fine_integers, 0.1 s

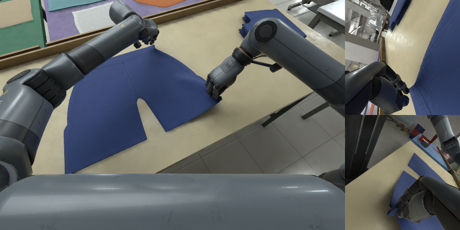R 441 -166 65, -1 0 -100, -43 90 0, 0, tips 15 40 125, 24 54 125, 6 54 126, -13 48 121. L 763 113 52, 38 22 -90, -54 84 -3, 1, tips 15 -36 123, 24 -54 126, 6 -53 125, -13 -51 121. Base. Head 0 62. Camera 115 0 512, 47 0 -88, 0 -100 0
44057,-16632,6455,6849,-30562,26,0,1550,4035,12450,2411,5434,12544,560,5373,12553,-1266,4822,12148,76350,11324,5197,-7699,25810,1381,79,1530,-3637,12258,2408,-5415,12589,560,-5318,12508,-1295,-5137,12107,0,0,0,-1,10821

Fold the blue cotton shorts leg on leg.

43477,-15736,6438,7115,-30499,26,0,2201,7633,10697,2211,3341,11570,560,4213,11982,-1264,4802,12127,75352,12731,5168,-7937,25832,1473,0,1630,-3837,12358,2416,-5193,12485,560,-5180,12490,-1287,-5145,12106,765,-5,-145,-1,10818
